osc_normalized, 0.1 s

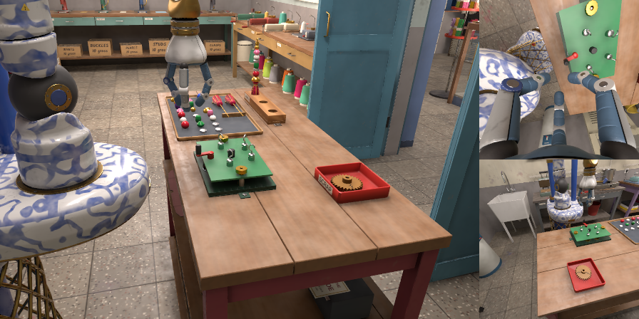R 333 96 1039, 0 0 -100, 69 -73 0, 33, tips 0 -25 146, 21 12 146, -21 12 147. Base. Camera 219 -740 1300, 25 87 -44, 96 -27 2

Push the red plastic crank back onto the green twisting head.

done
